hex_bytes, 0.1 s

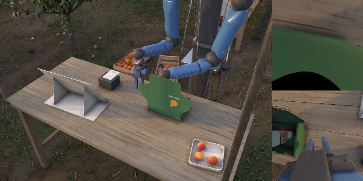R -11 1005 1332, -1 92 -40, -97 9 21, 29. L 134 1086 1238, -5 99 -9, -85 1 53, 58. Base. Camera 1120, -2 61 79, 100 3 0

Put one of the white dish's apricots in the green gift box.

800800800800800800B048038037F98008008005F3800800800
